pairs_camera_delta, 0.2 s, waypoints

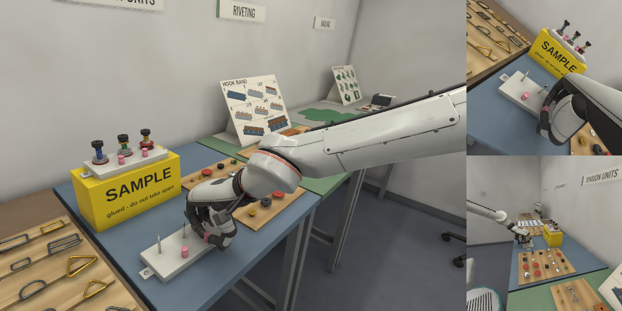R -58 196 598, -7 88 47, -74 -37 57, 0, tips 24 51 152, 26 81 154, 9 64 89, -15 61 80, -31 60 73. Camera 441, 5 -91 -42

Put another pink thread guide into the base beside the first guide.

position x=+2 y=+12 z=+4 rotation rx=-0.5 ry=+0.4 rz=-0.7 grip=-1 thumb thumb_x=+3 thumb_y=+16 thumb_z=-6 index index_x=+3 index_y=-16 index_z=-7 middle middle_x=+0 middle_y=+0 middle_z=+0 ring ring_x=+0 ring_y=+0 ring_z=+0 little little_x=+1 little_y=-1 little_z=+1
